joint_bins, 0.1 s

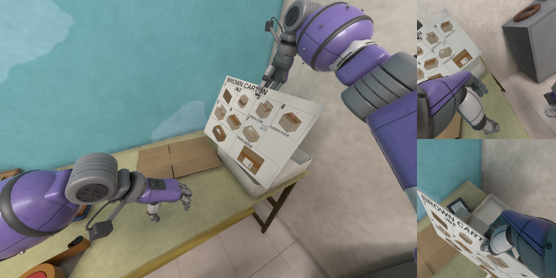R joints 111 37 -70 45 -99 104 -105, 580 -299 400, -10 62 -78, 42 -68 -60, 0, tips 15 41 125, 20 54 125, 3 53 125, -12 51 120. L joints 62 51 -62 133 71 -66 -1, 310 50 176, 0 0 -100, -26 97 0, 68, tips 15 -5 125, 21 -88 125, 4 -88 126, -12 -89 122. Torso joints 527. Base. Camera 104 -16 577, 78 -15 -60, -18 -98 0

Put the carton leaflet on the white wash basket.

128 129 128 131 128 128 130 0 128 128 128 128 128 128 128 128 128 128 128 128 128 129 128 129 128 129 128 180 128 128 128 128 128 128 128 128 128 128 128 128 128 133 115 127
